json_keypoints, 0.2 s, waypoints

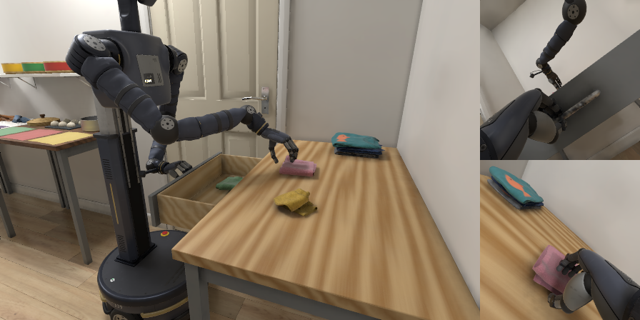R 638 85 841, 20 2 -98, 97 11 21, 46, tips 15 16 124, 21 77 126, 4 78 125, -13 78 121, -28 80 109. L 212 52 705, 81 -8 -58, -58 6 -81, 0, tips 16 -42 122, 19 -56 124, 5 -55 124, -12 -55 121, -28 -58 109. Base. Camera 849 -879 1172, -36 88 -32, 93 37 -2
{"right": {"points": [613.1, 82.4, 958.5, 605.4, 81.4, 834.3, 669.9, 88.4, 847.9], "thumb": [14.9, 15.9, 124.4], "index": [20.9, 76.8, 125.7], "middle": [4.0, 77.5, 125.2], "ring": [-12.6, 78.4, 121.2], "little": [-27.6, 80.2, 109.0]}, "left": {"points": [114.6, 61.6, 775.1, 205.8, 52.2, 697.1, 217.4, 50.9, 713.3], "thumb": [15.9, -41.7, 121.8], "index": [19.3, -56.5, 124.4], "middle": [4.7, -54.6, 124.0], "ring": [-12.0, -55.3, 121.4], "little": [-27.7, -58.3, 109.3]}, "base": [0.0, 0.0, 0.000]}

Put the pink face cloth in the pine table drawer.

{"right": {"points": [612.8, 81.7, 948.2, 605.5, 80.7, 823.9, 670.0, 87.7, 837.8], "thumb": [14.7, 15.3, 124.4], "index": [20.9, 77.0, 125.7], "middle": [3.9, 77.5, 125.2], "ring": [-12.6, 78.6, 121.2], "little": [-27.7, 80.8, 109.1]}, "left": {"points": [105.7, 60.8, 778.2, 196.7, 50.8, 700.0, 208.3, 49.5, 716.2], "thumb": [19.1, -66.3, 108.9], "index": [19.6, -41.6, 118.0], "middle": [4.8, -50.0, 121.6], "ring": [-11.6, -51.7, 119.8], "little": [-26.8, -56.7, 108.4]}, "base": [0.1, 0.0, 0.000]}
